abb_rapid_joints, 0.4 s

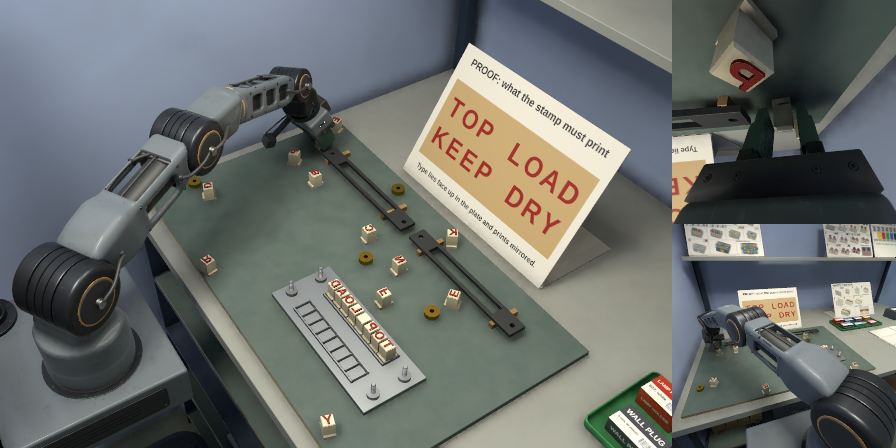R joints -29 72 37 -11 47 -154, 694 328 41, 41 8 -91, -16 99 1, 30. Torso joints 504. Base. Camera -12 -851 1070, 39 62 -69, 84 -54 0
MoveAbsJ [-29.4,72.2,37.3,-10.8,47.3,-154.1], vmax, fine, tool0;
g_MoveTo 29.9;
Set_torso [504.1];
Set_base [0.0,0.0,0.0];

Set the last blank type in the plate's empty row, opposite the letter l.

MoveAbsJ [-29.4,72.4,37.0,-10.8,47.4,-154.1], vmax, fine, tool0;
g_MoveTo 0.0;
